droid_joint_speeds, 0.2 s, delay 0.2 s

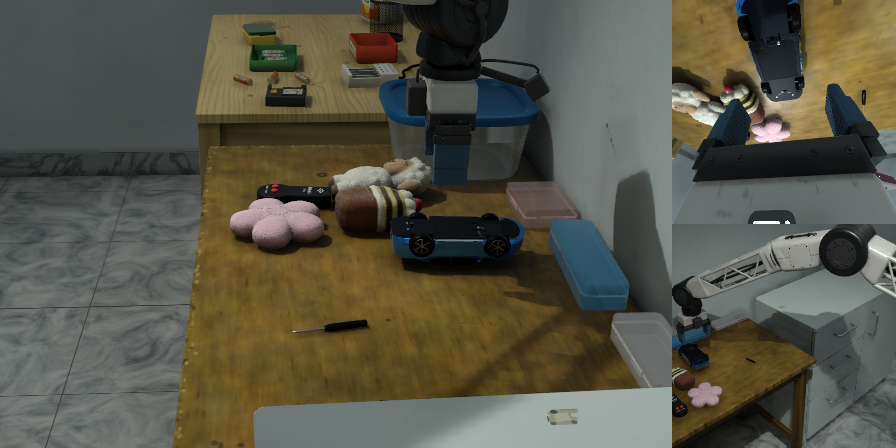R joints -66 51 13 56 0 60 25, 495 1052 133, 0 0 -100, 66 -75 0, 94. Camera 1141 95 532, -60 70 -39, 76 65 1

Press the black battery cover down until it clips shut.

[0.00, 0.00, 0.00, 0.00, 0.00, 0.00, 0.00, 0.00]
